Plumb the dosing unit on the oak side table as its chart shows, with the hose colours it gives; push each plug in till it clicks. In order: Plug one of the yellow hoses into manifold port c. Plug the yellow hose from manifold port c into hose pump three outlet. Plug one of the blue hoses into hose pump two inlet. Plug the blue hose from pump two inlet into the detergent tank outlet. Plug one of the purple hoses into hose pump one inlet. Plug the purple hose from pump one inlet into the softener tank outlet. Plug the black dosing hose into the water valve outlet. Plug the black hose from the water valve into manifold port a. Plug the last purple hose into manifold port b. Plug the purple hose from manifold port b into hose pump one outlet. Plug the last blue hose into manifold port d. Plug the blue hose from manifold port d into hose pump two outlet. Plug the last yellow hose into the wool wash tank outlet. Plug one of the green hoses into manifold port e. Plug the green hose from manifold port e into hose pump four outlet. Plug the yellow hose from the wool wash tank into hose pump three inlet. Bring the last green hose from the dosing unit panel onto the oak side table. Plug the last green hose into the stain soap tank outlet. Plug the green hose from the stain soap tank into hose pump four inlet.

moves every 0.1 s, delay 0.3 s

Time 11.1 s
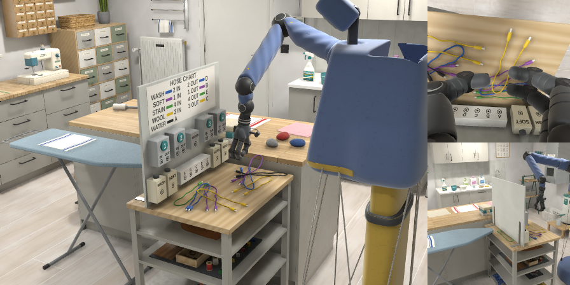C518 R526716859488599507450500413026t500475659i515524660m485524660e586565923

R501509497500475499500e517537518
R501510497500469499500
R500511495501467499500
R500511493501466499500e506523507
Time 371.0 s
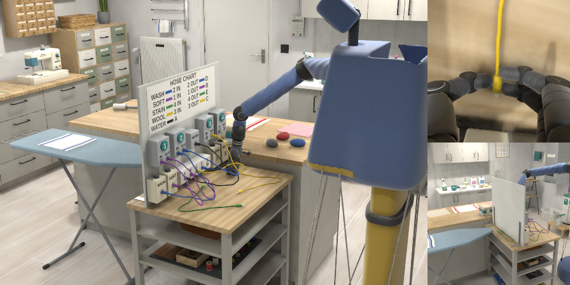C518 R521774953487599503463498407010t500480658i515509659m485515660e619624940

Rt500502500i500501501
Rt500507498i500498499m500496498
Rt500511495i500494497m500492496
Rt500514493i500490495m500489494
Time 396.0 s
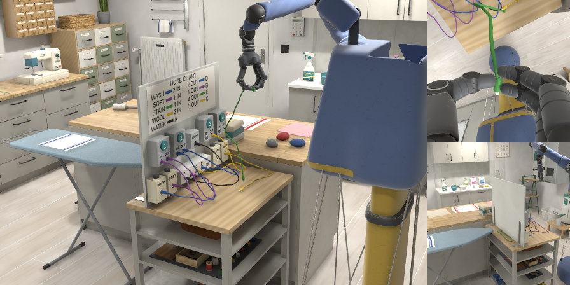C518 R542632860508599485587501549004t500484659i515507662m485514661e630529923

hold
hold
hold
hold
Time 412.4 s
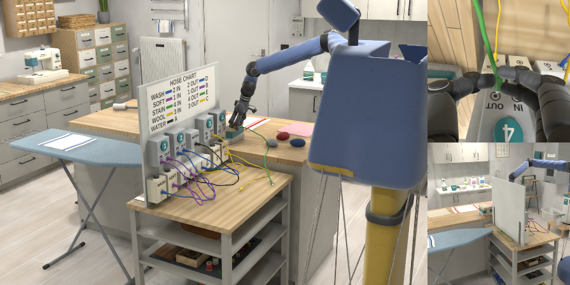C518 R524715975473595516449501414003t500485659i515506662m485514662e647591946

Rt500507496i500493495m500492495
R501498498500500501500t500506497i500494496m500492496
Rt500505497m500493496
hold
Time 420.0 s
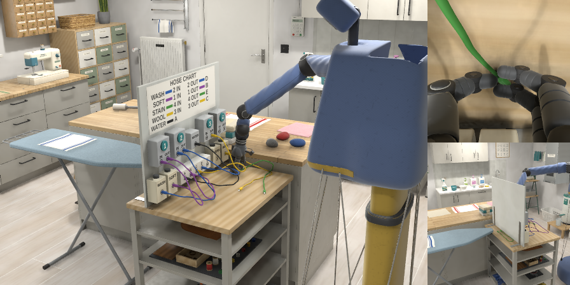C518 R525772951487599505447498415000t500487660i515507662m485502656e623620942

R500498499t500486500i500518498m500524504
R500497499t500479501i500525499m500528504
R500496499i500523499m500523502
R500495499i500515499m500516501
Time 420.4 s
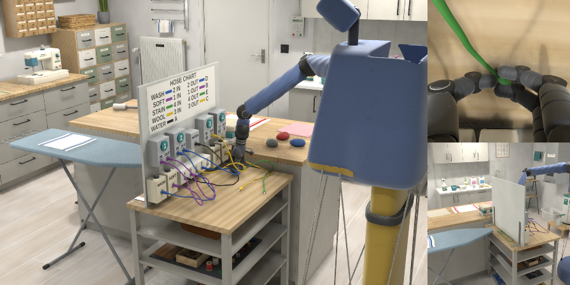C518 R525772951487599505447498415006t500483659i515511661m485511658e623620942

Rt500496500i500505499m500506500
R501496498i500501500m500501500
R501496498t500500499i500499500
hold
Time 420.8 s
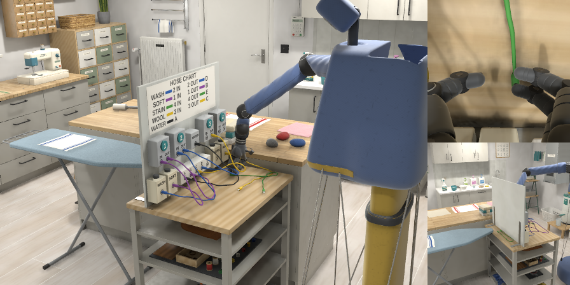C518 R525771951487599505447498415046t500466660i515534660m485535660e623619942

Rm500499500
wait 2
R501488500t500503499i500496500m500496500
R502477501e503488502
R502468502t500502500i500500501m500500501
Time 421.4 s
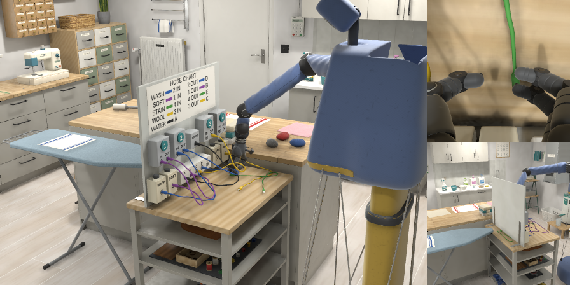C518 R525770951487599505447498415045t500465659i515533660m485533660e624619942

R502464502t500504499i500499499m500499499
R502469501t500500501i500499500m500499500
R501476501t500503499i500497499m500497499
R500487500t500504499i500495499m500495499
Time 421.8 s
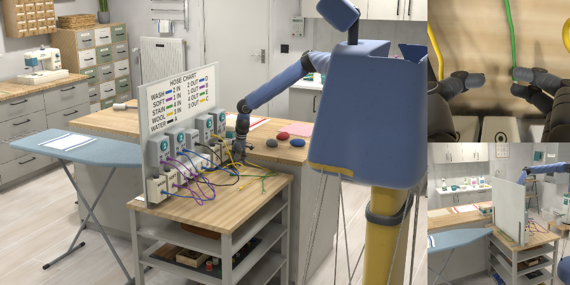C518 R526761952487599506447498415040t500468658i515531660m485531660e628612944

Rt500499500i500500501m500500501
Rt500498501i500501501m500501501
hold
Rm500501500
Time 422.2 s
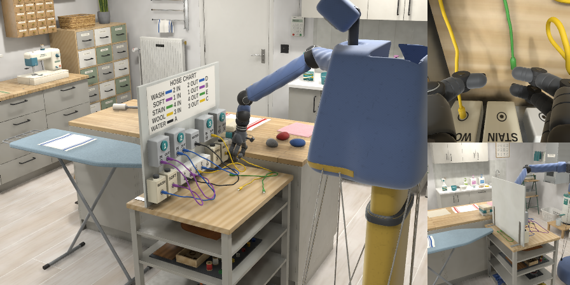C518 R526753953487599505447498415033t500472658i515528659m485528659e630609944

hold
R501497499
hold
hold
hold
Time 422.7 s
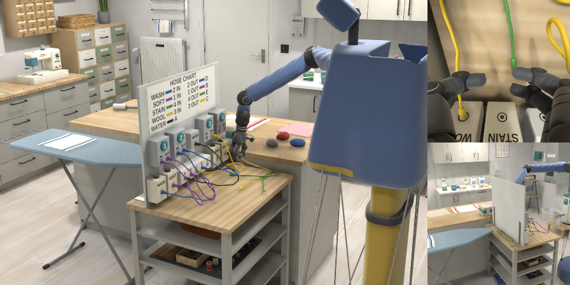C518 R527753953487599505447498415038t500469659i515529660m485529660e630609944

R497514494500495500500t500506500i500495500m500495500
R494529489500491500500e480514495
R492534486501489500500i500495500m500495500e477516494
R491529487501489501500t500501499i500499499m500499499
R493526486500489501500t500500499i500499500m500499500
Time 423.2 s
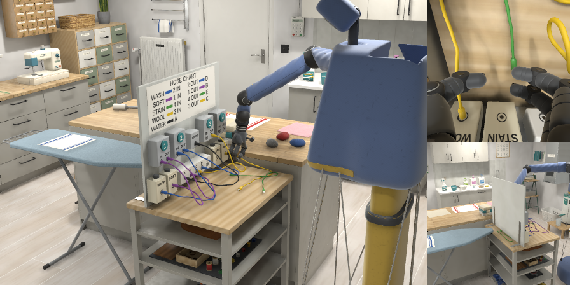C518 R526757951487599504452498413033t500472659i515527660m485527660e626612943

R493520488501490501500i500498499m500498499
R496515491501493500500t500503498i500495498m500495498
R499510495t500501500i500499500m500499500
R500505498t500500501i500501501
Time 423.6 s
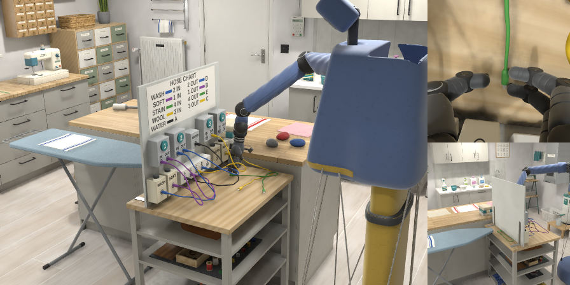C518 R522770947486599503466498406027t500474658i515524660m485524660e619618941

hold
hold
R499500499t500504500i500497501m500497500
R498501499t500505500i500496501m500496500
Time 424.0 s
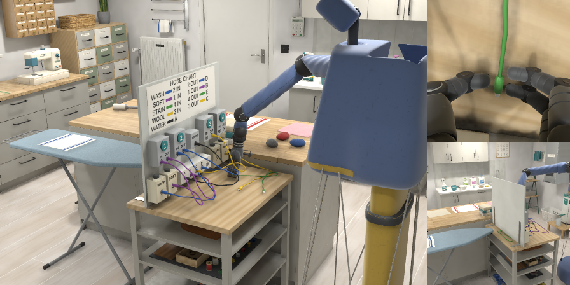C518 R521774945486599503470499404024t500476658i515522659m485522659e618620940

R499501499m500496500
Rt500504500i500497501m500496500
Ri500497502m500496501
Rt500503501i500497502m500496501
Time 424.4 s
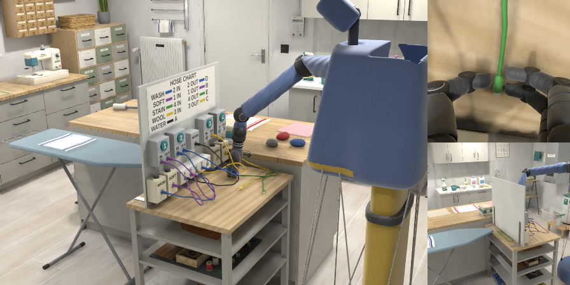C518 R520775945486599503470499404018t500479658i515519658m485520660e617620940

Rt500503500i500497501m500495500
Rt500504501i500497502m500495500
R501501499t500498500i500497501m500500499
Rt500498500i500497501
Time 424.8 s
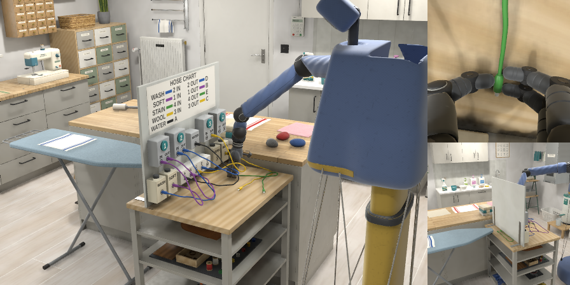C518 R520774945486599503470499405010t500483659i515515659m485516661e617620940

Ri500496501
hold
Ri500497501
Ri500497501
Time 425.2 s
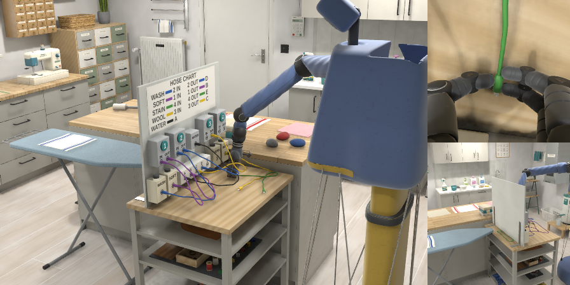C518 R520774945486599503470499405010t500482658i515512659m485516660e617620940

Ri500496501
Rt500503499i500500501m500498499
Rt500508496i500496498m500494497
Rt500513493i500493496m500490495
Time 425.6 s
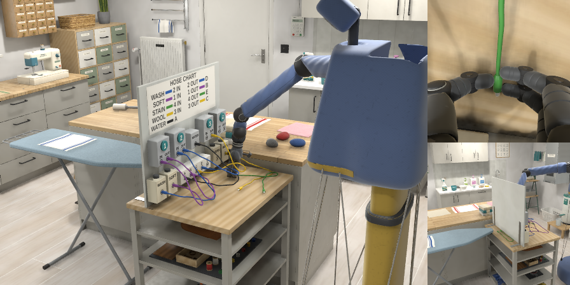C518 R520774945486599503470499405009t500481658i515510659m485516660e617620940

Rt500513493i500491496m500490495
hold
hold
Rt500511494
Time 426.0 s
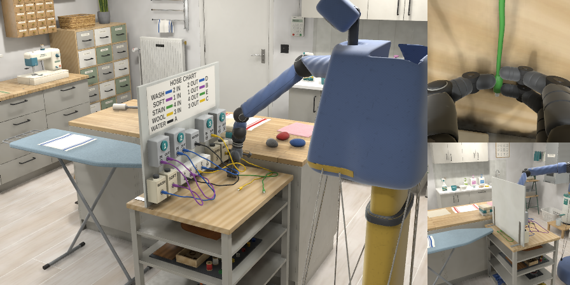C518 R520775945486599503470499405005t500485657i515510658m485514659e617620940

hold
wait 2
R503491500
R505481501502500500500t500509495i500492497m500492496
R508467503502501501500t500508496i500493497m500493497e515482506
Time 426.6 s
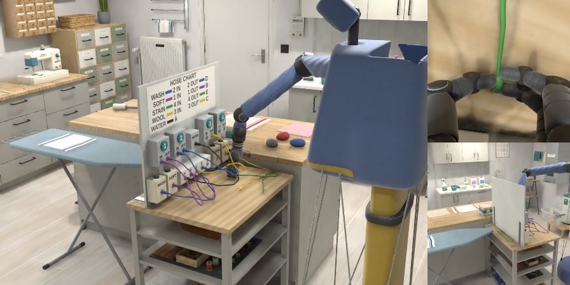C518 R520775945486599503470498405005t500485657i515510658m485514659e617620940

R512456504501502502500t500506498i500495498m500495499e523475508
R516449504501502503500t500506497m500494498
R518447503501502504500t500507497i500493497
R520448500501500506500t500509496i500492496m500493497
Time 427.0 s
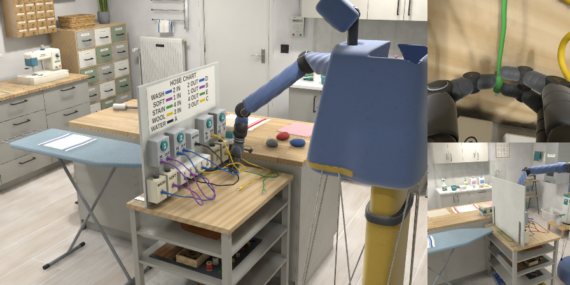C518 R523765947485599505469500405005t500485657i515511660m485514659e621616942

R521449496502497509500e557481506
R523450492503495512500i500492496m500492497
R525451489504494513500t500509495
R525452487504495514500m500492496
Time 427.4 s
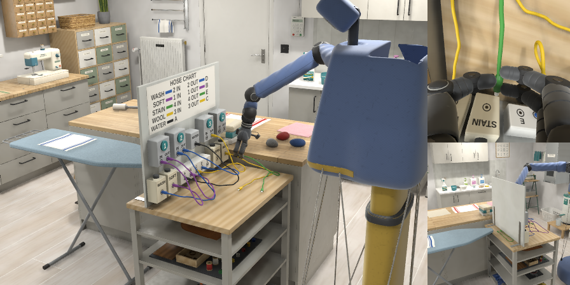C518 R532741947475597507469499405005t500485658i515511660m485514660e647603947

R524452486503495513500
R522452487502497510500
R520452488502499508500
R517452489501501506500
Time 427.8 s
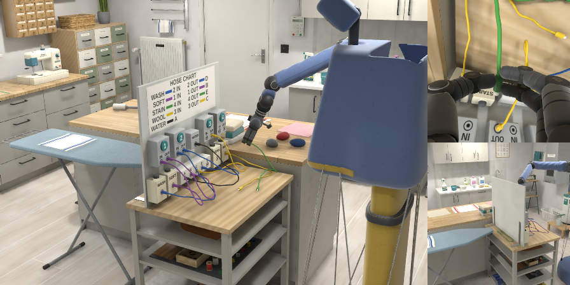C518 R541723943458590510476500403005t500485658i515511660m485514660e671600946

R516453489501502503500
R515453489500504501500
R514453490500505500500
R513452491500506500500e514493494
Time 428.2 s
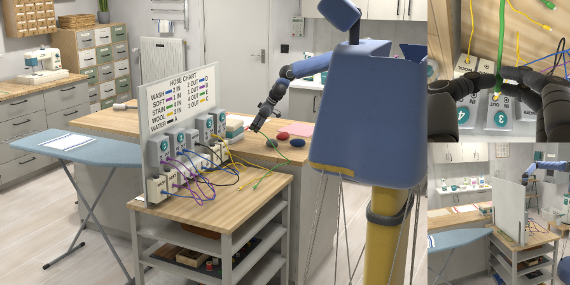C518 R550700938449585513476500403005t500485658i515511660m485514660e698600940

R510452492500507499500
R507451495500509499500
R504451497500510499500
R500450499500510499500
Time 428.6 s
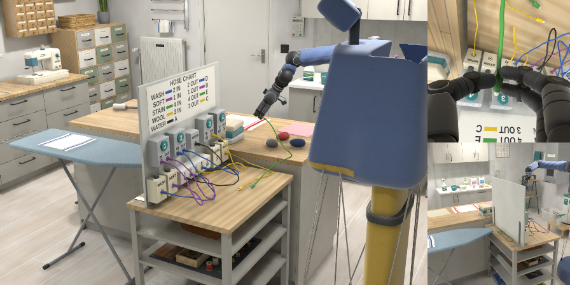C518 R556680935449584518468500405005t500485658i515511660m485514660e705598938

R497450501500511499500e483480504
R494450502500513499500
R493445503500514499500
R492446503500513499500
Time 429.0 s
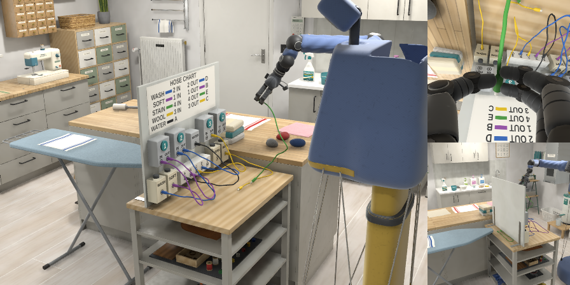C518 R557661935452584524455500411005t500485658i515511660m485514660e701593939

R492453503500512498500
R494461503500511499500e478471501
R496470501500508499500e487468497
R498481500501505499500e495480498
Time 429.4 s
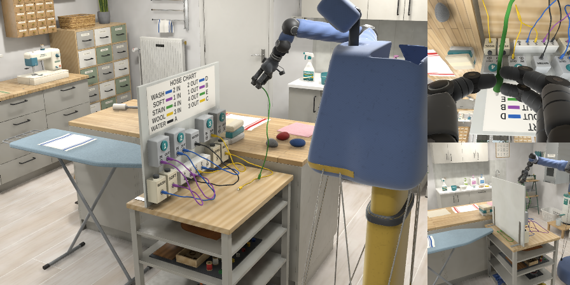C518 R554640937457584532439499421005t500485658i515511660m485514660e690581941

Rt500506497i500494497m500494498e498493499
hold
R500498499
Rm500494497
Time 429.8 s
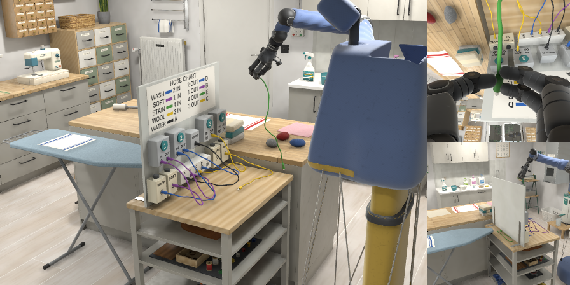C518 R553632938461585536433500426005t500485658i515511661m485514660e686571940

hold
R500498497
R499498496
hold
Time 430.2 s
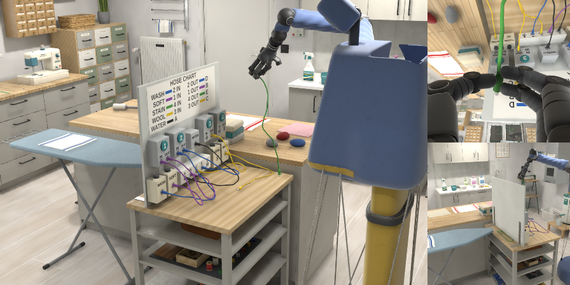C518 R553632938461585536433500426005t500485659i515511661m485513660e686571940

hold
hold
hold
hold
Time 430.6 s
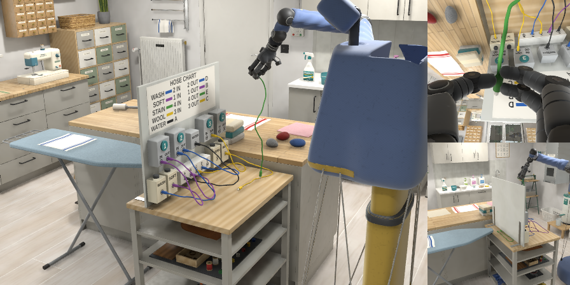C518 R552632937461585536433500426005t500485659i515511661m485513660e685571940

hold
hold
hold
hold
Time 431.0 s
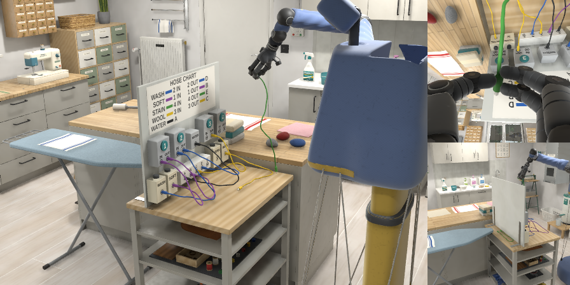C518 R553632938461585536433500426005t500485659i515511661m485513660e685571940

hold
hold
hold
hold
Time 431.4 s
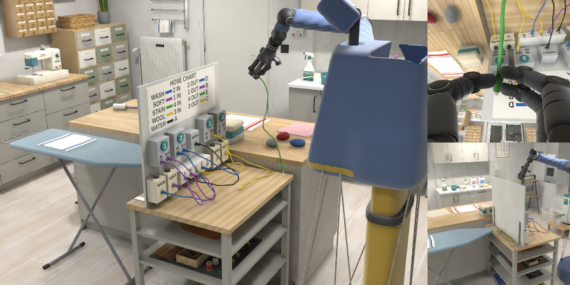C518 R552632938461585536433500426005t500485659i515511661m485513660e685571940

hold
hold
hold
hold
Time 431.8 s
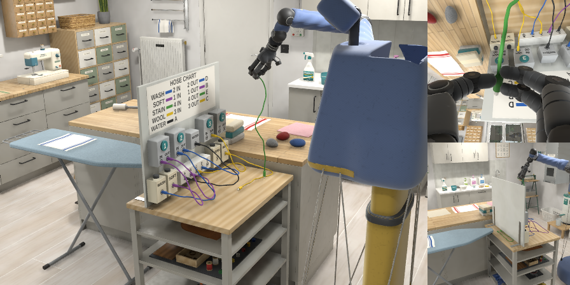C518 R552632938461585536433500426005t500485659i515511661m485513660e685571940

hold
hold
hold
hold
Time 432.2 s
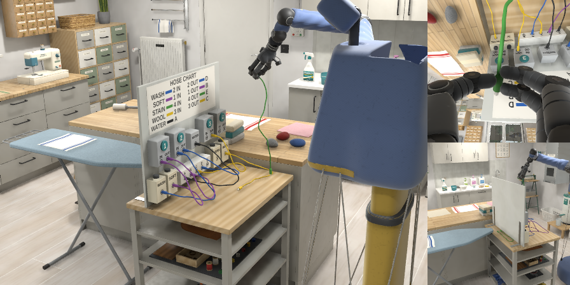C518 R552632938461585536433500426005t500485659i515511661m485513660e685571940

hold
hold
hold
hold
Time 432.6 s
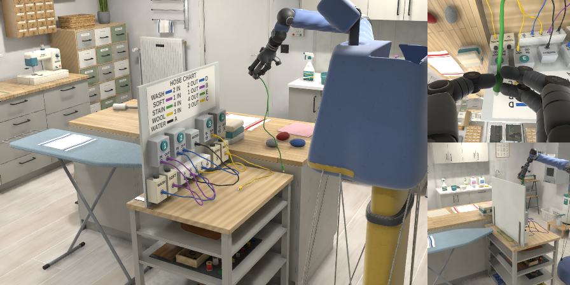C518 R552632938461585536433500426005t500485659i515511661m485513660e685571940

hold
hold
hold
hold
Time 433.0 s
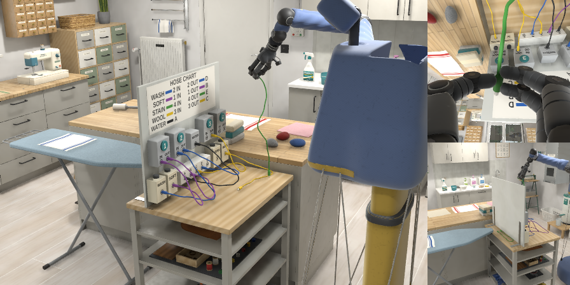C518 R552632938461585536433500426005t500485659i515511661m485513660e685571940

hold
hold
hold
hold
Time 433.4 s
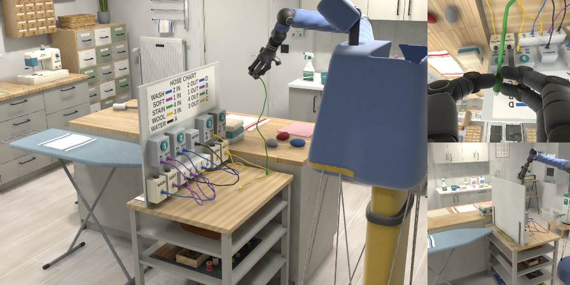C518 R552632938461585536433500426005t500485659i515511661m485513660e685571940

hold
hold
hold
hold
